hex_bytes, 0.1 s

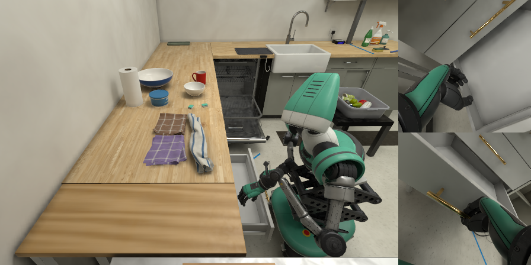R 411 1058 907, -13 99 -1, -99 -13 2, 0, tips 15 52 122, 21 61 125, 5 59 124, -12 63 121, -28 70 109. L 242 904 694, 1 100 0, 100 -1 -1, 36, tips 15 -21 124, 21 -72 125, 4 -72 125, -13 -73 122, -27 -75 109. Base. Camera 1557, -1 57 82, 100 1 0

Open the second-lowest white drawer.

8067E37FA800800800FFF8008008008008008008008008008008008008008008008008008008008008009F8800800800800800800800800800800800800800800800800800800
